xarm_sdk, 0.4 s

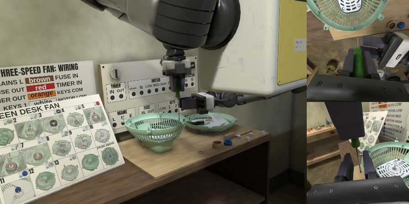R 365 -81 223, 41 91 0, 91 -41 0, 24. L 376 -61 284, 0 0 -100, -41 -91 0, 19. Base. Camera -314 591 431, 77 -60 -20, -62 -78 -6
right.set_servo_cartesian([365.5, -81.1, 222.9, 144.4, -89.9, 101.3])
right.set_gripper_position(215)
left.set_servo_cartesian([375.7, -61.3, 284.4, 179.9, 0.1, -24.4])
left.set_gripper_position(176)
base.move(0.0, 0.0, 0.0)

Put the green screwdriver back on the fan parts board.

right.set_servo_cartesian([371.7, -65.6, 222.9, 163.5, -89.9, 82.2])
left.set_servo_cartesian([375.8, -61.2, 284.6, 179.8, 0.1, -24.4])
left.set_gripper_position(106)
base.move(0.0, 0.1, 0.0)
